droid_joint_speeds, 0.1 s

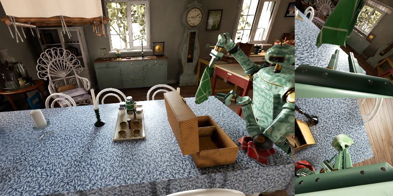R joints 153 20 -100 78 158 -121 89, 552 -108 405, 28 -4 -96, 14 -99 8, 2. L joints 53 25 -66 137 10 -67 85, 470 -58 170, 71 -70 -10, -65 -70 31, 28. Torso joints 179. Base. Camera 856 1074 683, 16 -88 -44, -99 -17 -3

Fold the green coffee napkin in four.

[-0.04, -0.03, 0.00, -0.05, -0.02, 0.00, -0.02, 1.00, 0.00, 0.03, -0.03, -0.05, -0.06, 0.08, 0.03, 0.75, 0.003, 0.000, 0.000, 0.00]
